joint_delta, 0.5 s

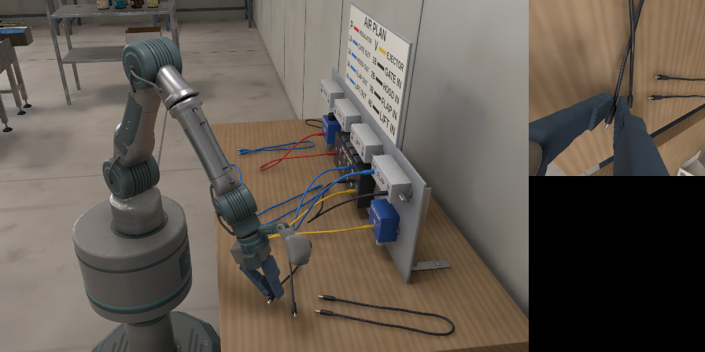R joints 45 22 119 27 19 44, 443 -357 842, 36 -15 -92, 85 -36 39, 8. Torso joints 50. Base. Camera 415 -1222 1663, 0 87 -50, 100 -1 -1

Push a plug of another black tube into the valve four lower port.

R623450459458640388498 B500500500
